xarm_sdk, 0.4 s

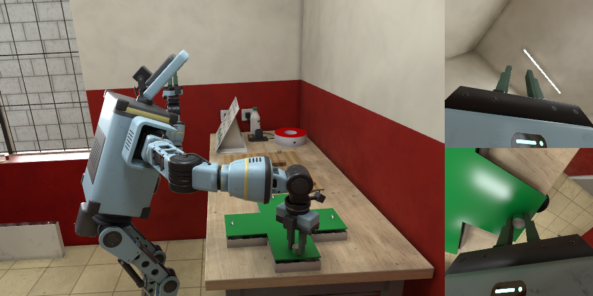R 299 -771 66, 0 0 -100, 29 -96 0, 23. L 345 346 478, 7 4 100, -87 -49 8, 30. Base. Camera -221 -1382 635, 42 85 -32, 89 -45 -5
right.set_servo_cartesian([298.7, -770.7, 65.6, 179.9, -0.3, 17.0])
right.set_gripper_position(181)
left.set_servo_cartesian([344.9, 345.7, 478.5, 4.6, -0.2, 119.7])
left.set_gripper_position(233)
base.move(0.0, 0.0, 0.0)

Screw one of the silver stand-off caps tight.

right.set_servo_cartesian([298.7, -770.6, 64.6, 179.9, -0.3, -32.7])
right.set_gripper_position(0)
left.set_servo_cartesian([344.9, 345.5, 478.6, 4.6, -0.2, 119.7])
base.move(-0.1, -0.2, 0.0)
